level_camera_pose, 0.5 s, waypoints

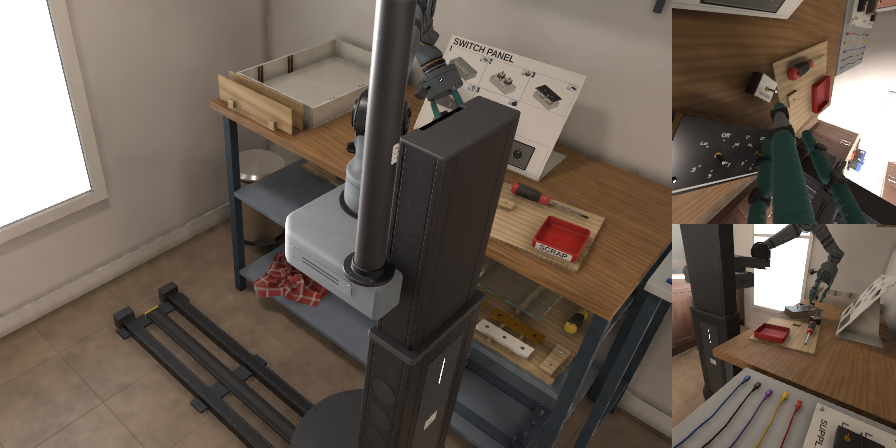R 379 761 1392, 44 72 -54, 87 -49 6, 54. Base. Camera 1745, 3 60 80, 100 -5 0
R595690598544572446587451506054 B500500500

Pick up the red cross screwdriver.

R620697586567553448574455550054
